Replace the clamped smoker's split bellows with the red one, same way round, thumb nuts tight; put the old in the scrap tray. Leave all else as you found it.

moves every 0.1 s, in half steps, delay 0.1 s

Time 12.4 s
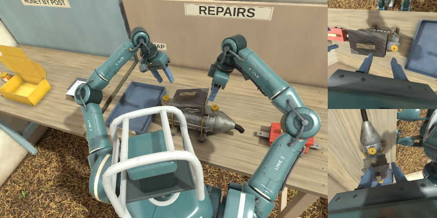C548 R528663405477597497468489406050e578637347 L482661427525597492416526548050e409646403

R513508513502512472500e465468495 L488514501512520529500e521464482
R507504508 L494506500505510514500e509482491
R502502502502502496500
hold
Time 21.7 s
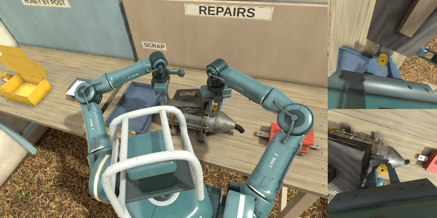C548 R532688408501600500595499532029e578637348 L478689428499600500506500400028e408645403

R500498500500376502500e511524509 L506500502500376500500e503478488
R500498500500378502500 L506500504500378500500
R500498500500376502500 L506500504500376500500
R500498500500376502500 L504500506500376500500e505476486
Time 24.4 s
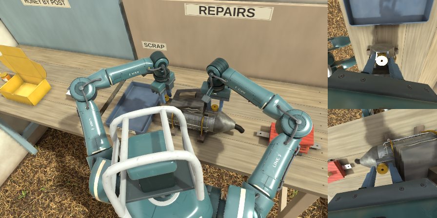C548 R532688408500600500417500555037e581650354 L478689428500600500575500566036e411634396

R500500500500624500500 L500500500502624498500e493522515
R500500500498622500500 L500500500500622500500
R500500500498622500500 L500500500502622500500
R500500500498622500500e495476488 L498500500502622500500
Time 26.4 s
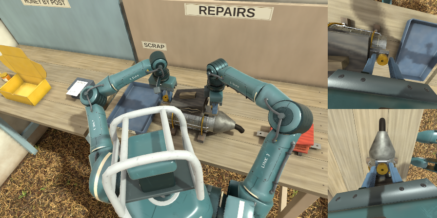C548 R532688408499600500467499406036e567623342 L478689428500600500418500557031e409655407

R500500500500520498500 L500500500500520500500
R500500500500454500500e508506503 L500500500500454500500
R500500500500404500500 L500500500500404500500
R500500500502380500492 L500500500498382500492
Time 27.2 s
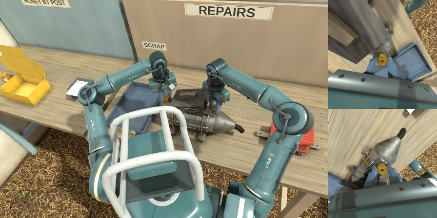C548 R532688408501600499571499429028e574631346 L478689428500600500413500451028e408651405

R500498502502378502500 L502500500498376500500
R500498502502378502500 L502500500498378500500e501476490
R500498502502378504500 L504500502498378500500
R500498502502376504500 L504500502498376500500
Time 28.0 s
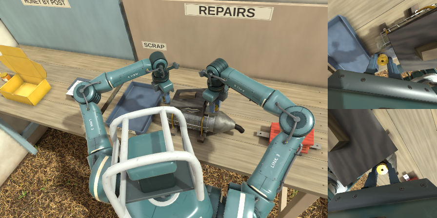C548 R532688408500600500554500584028e580642350 L478689428500600500567501426028e408642401

R500498500502376502500 L504500504498376500500
R500498500502378502500e507520510 L504500504500378500500
R500498500500378500500 L504500504500376500500
R500498500502378500500 L504500504500378500500e507472483
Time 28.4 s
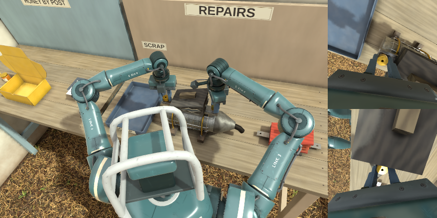C548 R532688408500600500468500595028e581647353 L478689428500600500600501506028e409638399

R500498500502376502500 L502500504500376500500
R500498500502376500500 L502500504500376500500
R500498500502376500500e502516506 L502500504500376500500
R500498500502378500500 L502500504498378500500
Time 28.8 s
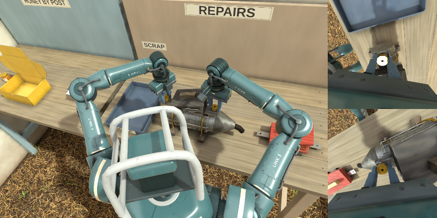C548 R531688408500600500410500544028e582651354 L478689428500600500566500575028e410633396

R502498500500386500510 L502500502498386502510e516470479
R502498500500428500508 L502500502498428502508
R502498500500482500500 L502500502500482500500
R498500500500546500500 L500500500500546500500
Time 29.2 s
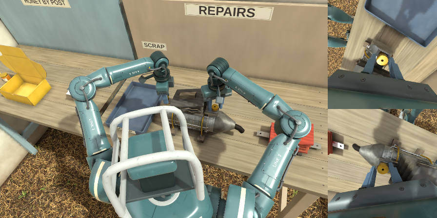C548 R532688408500600500402500482036e582654356 L479689428500600500508500600036e413628392

R498502500500594500500e499482492 L498500500500596500500
R500502500500618500500 L498500500502618500500
R500500498498624500500 L500500500502622498500
R500500500498622500500 L500500500502622500500e493524517
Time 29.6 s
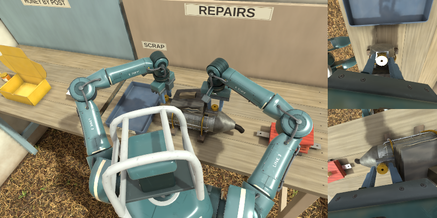C548 R532688408500600500411500546036e582651354 L478689428500600500567500574036e411632395

R500500500498624500500 L500500500502624500500
R500500500500624500500e497476488 L500500500500624500500
R500500500500622500500 L498500500500622500500
R500500500500624500500 L500500500502624500500e497522512
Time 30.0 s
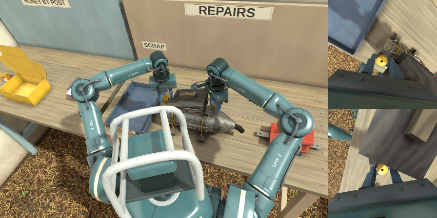C548 R532688408500600500481500598036e581647353 L478689428500600500600500493036e409638399

R500500500498622500500 L500500500502622498500
R500500500498622500500e491474489 L500500500500622500500
R498500500500622500500 L498500502500622500500
R498500498500622500500 L500500500502624500500e499516508
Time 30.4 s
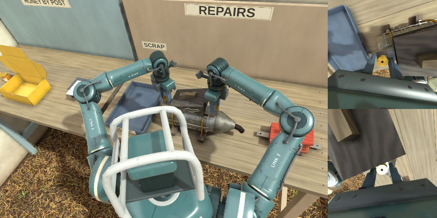C548 R532688408500600499564500576036e580642351 L478689428500600500557500418036e409643402

R500500500498624500500 L500500500502624498500
R500500500498622500500 L500500498500622500500
R500500500498624500500e485470485 L500502500500622500500
R500500500498622500500 L500500500502622500500e501514508
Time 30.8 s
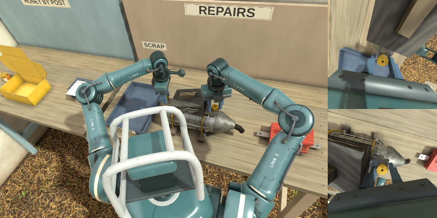C548 R532688408500600499599500486036e577635347 L478689428500600500461500408036e409648404

R500498500500622498500 L500500500502624498500
R500500500498622498500 L500500500500622498500
R498502500498624500500 L500502502500622500500e502516506
R500500500500624500500 L500500502502622500500
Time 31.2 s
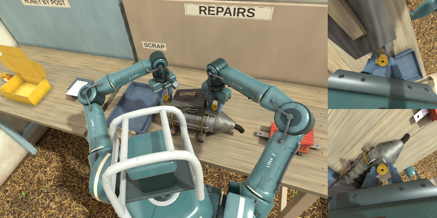C548 R532688408500600499561500420036e574630345 L478689428500600500407500462036e409651406

R500500498500624500500 L500500498502624500500
R500500500498622500500e469468486 L498500498502624500500
R500500500498614500486 L500500500500616500486
R500500500498572500500 L500500500500572500500
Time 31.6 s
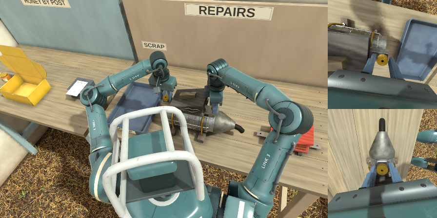C548 R532688408500600500467500406035e567623342 L478689428500600500418500557033e409655407

R500500500 L500500500500528500500
hold
hold
R500502500500500498492 L500500502500498500492
hold
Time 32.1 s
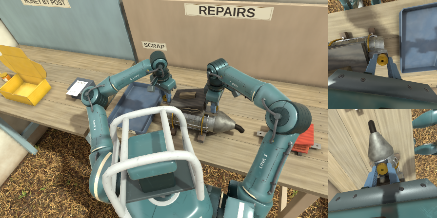C548 R532688408500600500455500410028e566622341 L479689428500600500425500566028e410656408

hold
R500500500500450500500 L500500500500450500500e498486494
R500500500500400500500 L500500500500400500500
R500500500500378502500 L500500500498378500500
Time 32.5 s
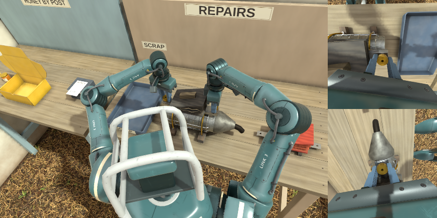C548 R532688408500600500489500401028e568625343 L478689428500600500407500536028e409654407

R500500500502378502500 L500500500498378500500
R500500500502378502500e525526512 L500500500498378500500e499480492
R500500500502378502500 L502500500498378500500
R500500500502376502500 L502500500498376502500
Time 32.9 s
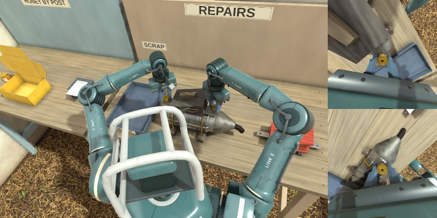C548 R532688408500600499570499429028e574631346 L478689428500600500413500450028e408650405

R500500500502376502500 L502500500498378502500
R500500502502376502500e517524511 L502500500498378500500e501480490
R500500502502376502500 L504500502498376500500
R500500502502378504500 L504500502498376500500
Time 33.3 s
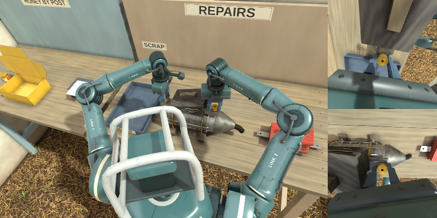C548 R532688408501600499599499511028e577637348 L478689428500600500484500401028e408647403

R500500502502378504500 L504500502498376500500
R500498500502378502500e511522509 L504500502500378500500e503476488
R500498500500376502500 L504500502498376500500
R500498500500376502500 L504500504498376500500
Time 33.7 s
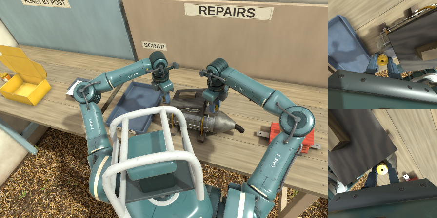C548 R532688408500600500553500585028e580642351 L478689428500600500568500426028e408642401

R500498500502378502500e507520510 L504500504500378500500
R500498500502376502500 L504500504500376500500
R500498500502376500500 L504500504500376500500e507472483
R500498500502376500500 L504500504500376500500
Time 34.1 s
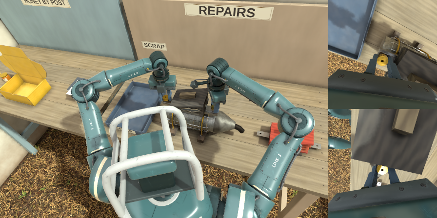C548 R532688408500600500467500594028e581647353 L478689428500600499600500507028e409638399

R500498500502378500500 L502500504500378500500
R500498500502378502500e504516506 L502500504500378502500
R500498500502378502500 L502500504498378502500
R500498500502376500500e502502500 L502500504498376502500
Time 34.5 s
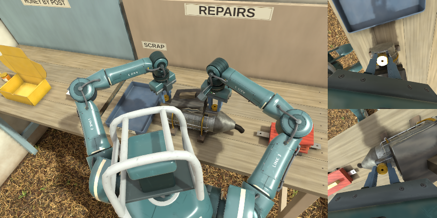C548 R531688408500600500406500533028e582651355 L478689428500600500557500582028e411632395

R502498500500386500510e500494496 L502500502500386500510
R502498500500428500508 L502500502500428500508
R502498500500480500500 L502500502500480500500
R500502500500546500500 L502500500500546500500e500506506
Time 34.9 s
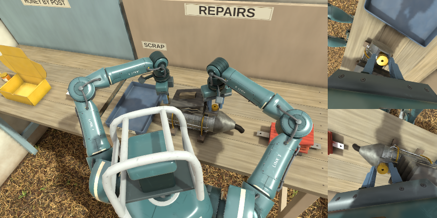C548 R532687408500600500402500481036e582651354 L479689428500600500508500600036e412629393

R498502500500596500500 L498500500500596500500
R498500500498618500500 L498500500500620500500
R500500500498622500500e497478490 L500500502502622500500
R500500500498624500500 L500500500502624500500
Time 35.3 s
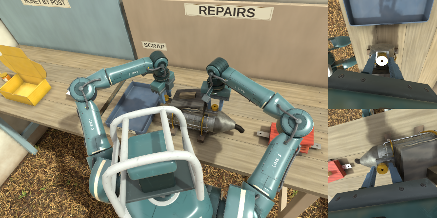C548 R531687408500600500411500545036e581649353 L478689428500600500568500574036e411633395

R500500498500624500500 L500500498502624500500e493522515
R500502500500622500500 L500500500502622500500
R500500500500624500500e493474486 L500500500502622500500
R500500500498622500500 L500500500500622500500
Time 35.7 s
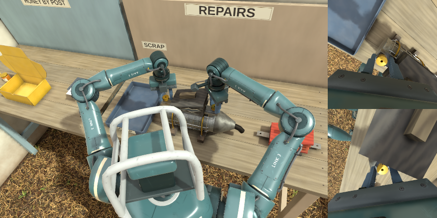C548 R532688408500600500481500598036e580644351 L479689428500600500600500493036e409638399

R500498500498622500500 L498500500500624498500e497520510
R500500500498622500500 L498500502500622498500
R498500500500624500500e489472487 L500500500502624498500
R498500500500622500500 L500500500502622500500
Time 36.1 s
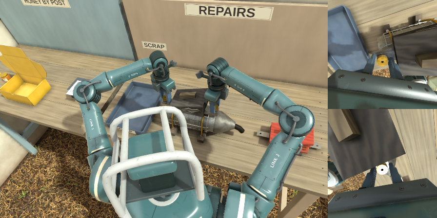C548 R532688408500600500573500569036e578637348 L478689428500600500547500412036e409644402

R500500500498622500500 L500500500502622500500
R500500500498622500500e483470487 L500500500502622500500e501518508
R500500500498622500500 L500500500502622500500
R500500498498622498500 L500500500500622500500
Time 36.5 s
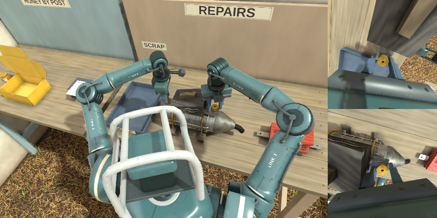C548 R532687408500600500600500497036e575633346 L478689428500600500471500404036e409647404

R500502500498622498500 L500502500500622500500e503516508
R500500502500624500500 L500502500500624500500
R500500500500624500500e471468482 L500500500502624498500
R500500500498622500500 L500500500502622498500
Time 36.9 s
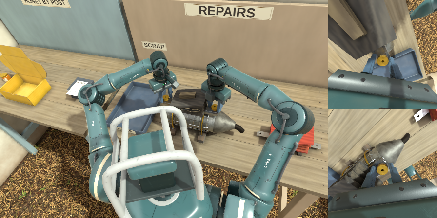C548 R532688408500600500551500414036e569625343 L479689428500600500404500474036e409652406

R500500500498622498500e473478490 L498500500502622500500e502512506
R500500500498622500500 L500500500502622500500e502496500
R500500498498614500485e479482492 L502500500500614500485e502492498
R500500500498572500500 L500500500500574500500
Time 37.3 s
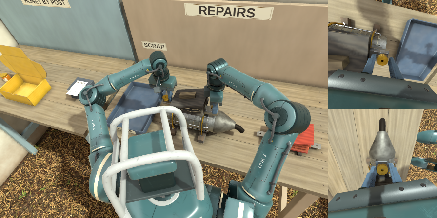C548 R532687408500600500466500406033e564621340 L479689428500600500418500557032e409653406

R500500500500518500500 L500500500500518500500
R500500500500454500500e529524512 L500500500500454500500
R500500500500404500500 L500500500500404500500
R500500500502380500492 L500500500498382502492
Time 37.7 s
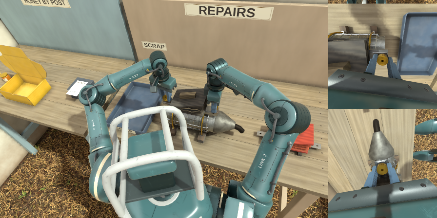C548 R532687408500600500488500401028e568624342 L478689428500600500407500537028e409652406

R500500500502376500500 L500500500498378500500e499480492
R500500500502376502500 L500500500498378500500
R500500500502376502500 L502500500498376500500
R500498500502378502500 L502500500498376500500e501478490
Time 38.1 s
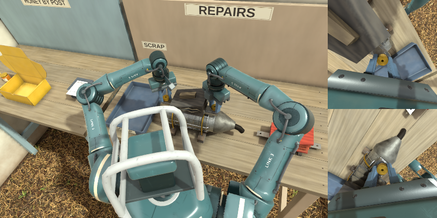C548 R532688408501600499571499429028e574631346 L478689428500600500413500451028e408648404

R500498500502378502500 L502500500498376502500
R500498500502378502500 L504500500498378502500
R500498500502378502500e512518505 L504500500498378500500
R500498500500376504500 L504500502500376500500
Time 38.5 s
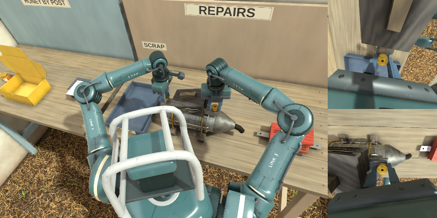C548 R532688408501600500599499511028e577636348 L478689428500600500484500401028e408644402

R500498500500376502500e511518507 L504500502500378500500e505474486
R500498500500378502500 L506500502498378500500
R500498500500378502500 L506500502498376500500
R500498500502376502500e509522509 L504500504500376500500
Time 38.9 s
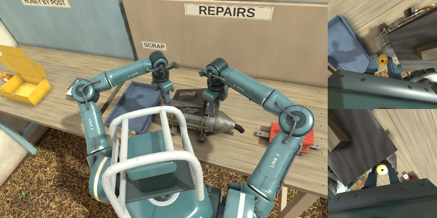C548 R532688408501600500563500578028e579640350 L478689428499600500558500419028e409640400

R500498500502376502500 L504500504500376500500e507474483
R500498500500376502500 L504500504500376500500
R500498500500378502500 L504500504500378500500
R500496500500378502500 L504498504500376500500e511470481
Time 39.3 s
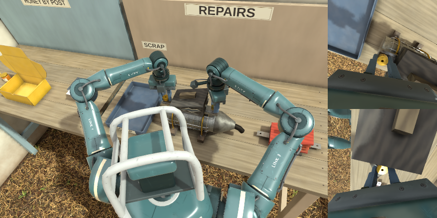C548 R532688408500600500478500598028e580645352 L478689428500600499600500495028e410635397

R500496500502376502500 L504496504500376500500
R502496500502376500500e502514506 L502494504500378500500
R502500500500378500500 L502494504498378502500e509486489
R500496500500378500500 L502494502500378502500
